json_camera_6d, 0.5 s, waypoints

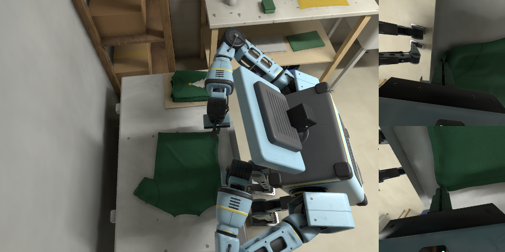R 124 24 1183, 9 47 88, -100 7 7, 3. L 180 250 1071, 2 47 88, -100 2 1, 3. Base. Camera 1940, -3 -48 -88
{"right": {"position": [0.124, 0.024, 1.183], "rotation": [0.028, 0.881, -0.473, -0.995, 0.068, 0.067], "gripper": 0.003}, "left": {"position": [0.180, 0.250, 1.071], "rotation": [0.015, 0.883, -0.469, -1.000, 0.023, 0.012], "gripper": 0.003}, "base": [0.000, 0.000, 0.000]}

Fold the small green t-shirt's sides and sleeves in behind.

{"right": {"position": [0.113, 0.013, 1.168], "rotation": [0.014, 0.880, -0.475, -0.991, 0.074, 0.109], "gripper": 0.004}, "left": {"position": [0.159, 0.230, 1.034], "rotation": [0.014, 0.882, -0.470, -0.998, 0.039, 0.043], "gripper": 0.003}, "base": [0.000, 0.000, 0.000]}
